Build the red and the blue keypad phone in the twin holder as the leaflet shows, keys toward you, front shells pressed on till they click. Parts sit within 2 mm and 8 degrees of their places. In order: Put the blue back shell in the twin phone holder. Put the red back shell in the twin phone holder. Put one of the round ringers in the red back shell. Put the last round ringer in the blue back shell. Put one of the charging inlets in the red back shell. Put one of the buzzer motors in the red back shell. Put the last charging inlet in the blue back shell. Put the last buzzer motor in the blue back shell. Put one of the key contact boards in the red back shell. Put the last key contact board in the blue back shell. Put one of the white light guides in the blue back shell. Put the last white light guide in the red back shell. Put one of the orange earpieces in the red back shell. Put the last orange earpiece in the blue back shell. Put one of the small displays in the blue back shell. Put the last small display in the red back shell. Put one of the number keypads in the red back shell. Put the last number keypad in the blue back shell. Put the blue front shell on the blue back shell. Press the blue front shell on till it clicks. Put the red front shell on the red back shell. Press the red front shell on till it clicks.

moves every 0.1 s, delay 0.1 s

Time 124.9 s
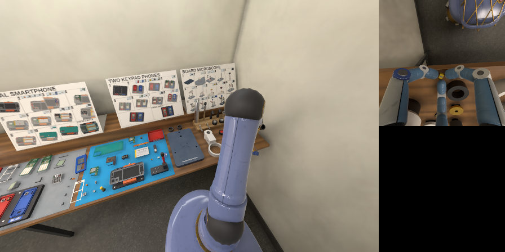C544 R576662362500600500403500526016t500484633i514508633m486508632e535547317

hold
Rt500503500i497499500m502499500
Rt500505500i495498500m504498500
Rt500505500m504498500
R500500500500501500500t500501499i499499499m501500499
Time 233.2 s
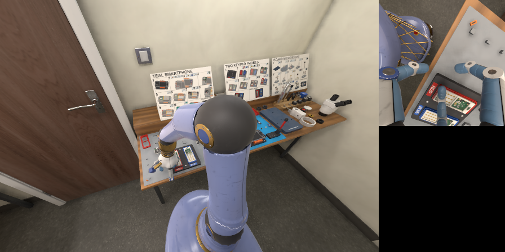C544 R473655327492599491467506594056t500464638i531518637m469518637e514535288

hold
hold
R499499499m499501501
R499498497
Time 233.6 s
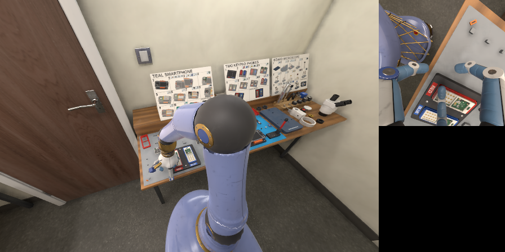C544 R473655327492599491467506594056t500464638i531518637m469518637e514535288

R499498497502500498500
R499497499504500496500
R499494500506500494500
R500492503507500494500
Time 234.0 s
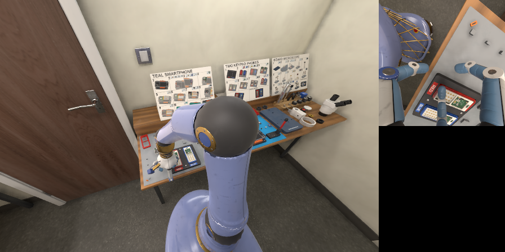C544 R472654327495600495467504594056t500464638i531518637m468518638e514535287

R505493514
R511495527
R514498534
R514499534
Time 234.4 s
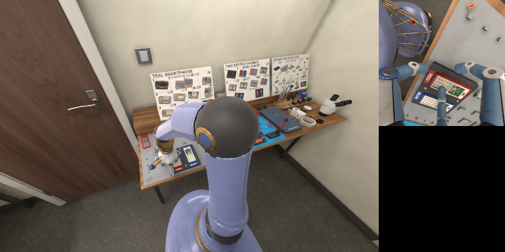C544 R475651334499600500467500594056t500464638i531518637m468518638e514535286

R513500530501500499500
R511500525
R506500515
hold
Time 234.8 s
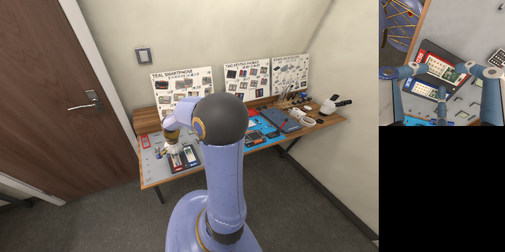C544 R480651346500600500467500594056t500464638i531518637m468518638e513536293

hold
hold
R498500503498500502500
R496501506496501504500
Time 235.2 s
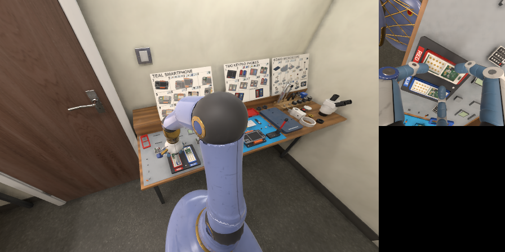C544 R480651347500600500467500594056t500464638i531518637m468518638e513537293

R496502508494501505500
R496504507494500505500
R496507506496500504500
R497510503497500503500
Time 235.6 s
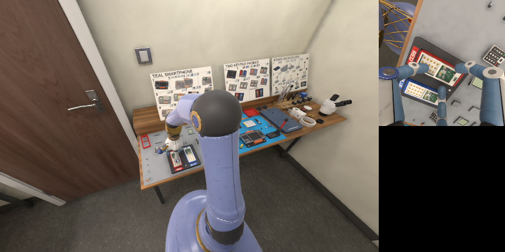C544 R478652350493599492467505594056t500464638i531518637m468518638e513538298

R498507501
R499503501
R498501501
R497501501
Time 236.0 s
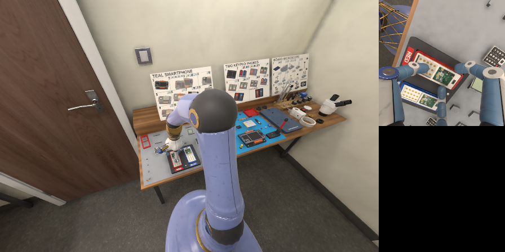C544 R477654350491599490467506594055t500464638i531518637m469517637e512540302

R497501501
R498501501
hold
hold
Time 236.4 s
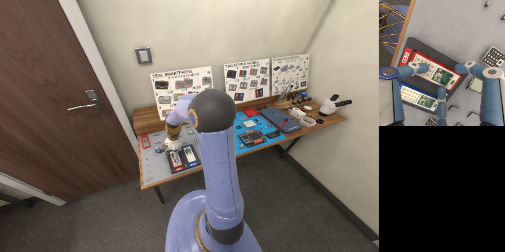C544 R476655351491599490467506594056t500464638i531518637m469518637e512540302

hold
R501500499
R502499498
R502498498502500498500
R501497499505500496500
R499494500507500494500
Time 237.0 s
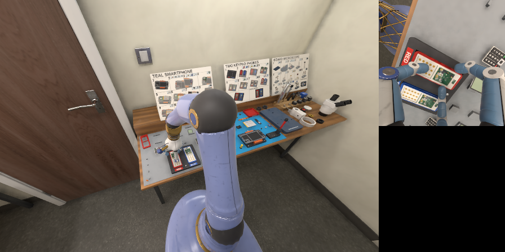C544 R477654350492599491468506594056t500464638i531518637m469518638e512540301

R500493499507500494500
R506493493504500496500
R511494487
R509496489
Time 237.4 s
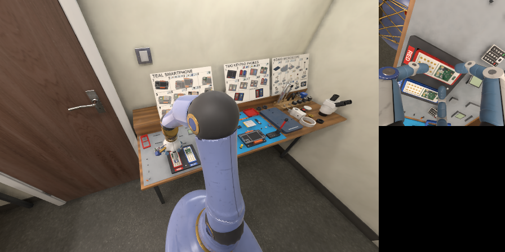C544 R478652349499600500468500595056t500464638i531518637m469518638e512538296

hold
hold
hold
R490496493500494500500t500502498i498499497m502498497
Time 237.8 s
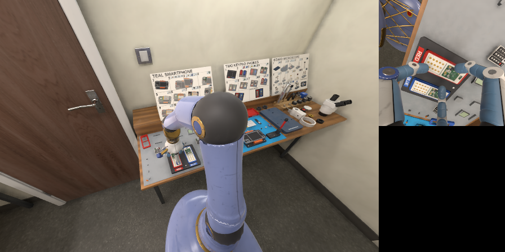C544 R480651347500600500468500595056t500464638i531518637m469518638e513537293

R478493484500488500500t500506495i493496495m507496495
R467494476500483500500i496498496m506496496
R459497471500480500500t500505497i497498498m504498497
R455498469500478500500t500501499i496498499m503498499
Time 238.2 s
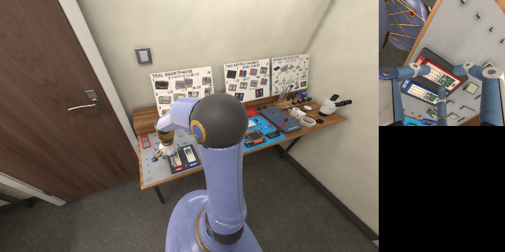C544 R472649341500600500454500589045t500469633i526515633m474515634e512536291

R455500468500477500500m503498500
R456503468499477500500t500501500
R458505470499479501500t500502500i499499500
R468507477500484501500t500503500
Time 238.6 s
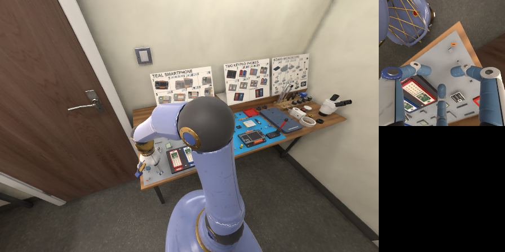C544 R453649327501600500427500569040t500470632i523514632m477513633e506537290

R477507483500488501500m501500499
R489505492t500503499i496498499m504498498
R496502498t500502500i499500500m500500499
R500500500i501500500m499500500
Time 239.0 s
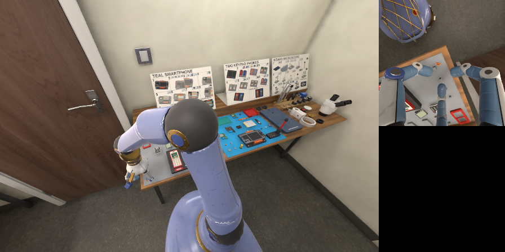C544 R443652320500600500416500555036t500473632i522513632m478513632e501539292

R500500500500500500500m498501501
hold
R500500500500500501500
R501500500502500503500
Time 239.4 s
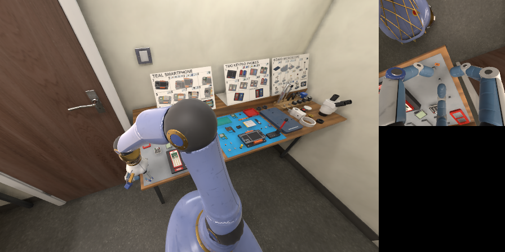C544 R443652319500600500416500555036t500474632i523513632m478513633e501539292

R502502499504500506500
R502504499505500508500
R502504499505500509500
R502505499506500509500
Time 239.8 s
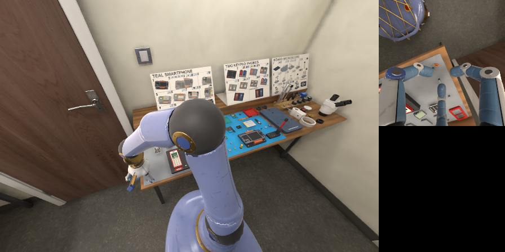C544 R443653319493600505417491555036t500474632i523513632m478513633e503538289

R502508498506500508500
R501513499504500505500
R500517500501500503500
R497513501
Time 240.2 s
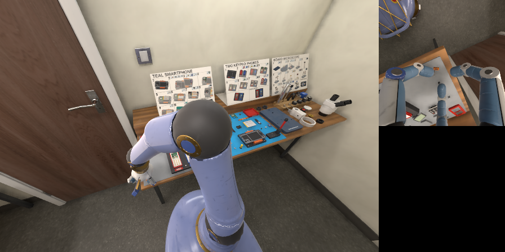C544 R443658319482598512419478554036t500474632i523513632m478513633e505537287

R496505503
R494500504
R494499505
R494500504
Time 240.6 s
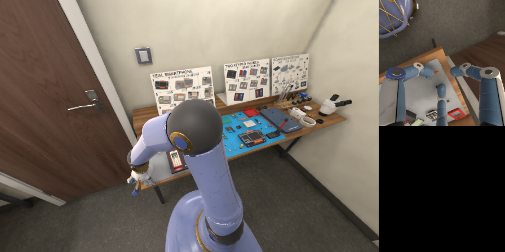C544 R441660321481597512419478554036t500474632i523513632m478513633e502538290

R495500503
R497498502
R500496500
R501493499
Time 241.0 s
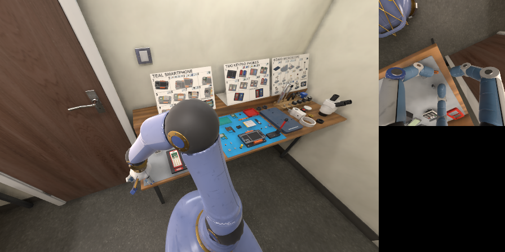C544 R440660322481597512419478554036t500474632i523513632m478513633e501539291

R501491500
hold
R500498500
hold
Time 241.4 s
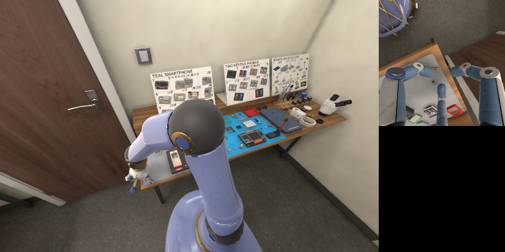C544 R440657322481597512419477554036t500474632i523513632m478513633e503538289

hold
R501494500501493498500t500503500i498499500m503499500
R501490500502485496500t500505500i493496500m507496500
R501491500502478495500t500505500i491495500m504498500
R500495499502473494500i496498500m504497500
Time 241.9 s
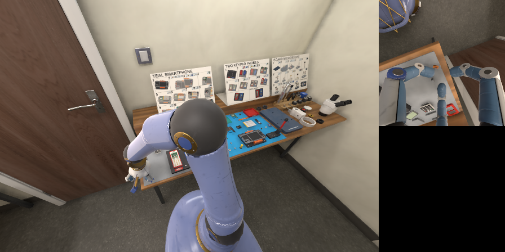C544 R440655322482598512413479545031t500477632i521512633m480512633e504537289

R501497499502470493500t500503500i496498500m504497500
R501498499502469494500t500503500
R501498499502469494500t500503500
R502499499501470494500t500500499i499499499m502499499
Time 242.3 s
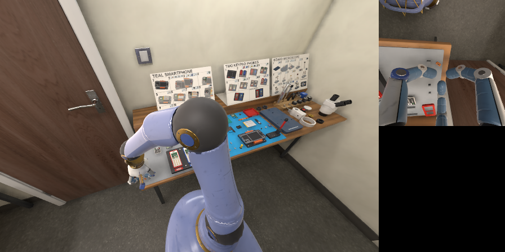C544 R441653321487599508401487504019t500481633i515508633m485508633e505538291

R501499499501469494500t500502499i496498498m505498498
R501499499500469495500t500499500i499500500m501500500
R502499499500469495500t500502500i497499499m503499499
R502499500500470495500t500501501i501501501m498501501
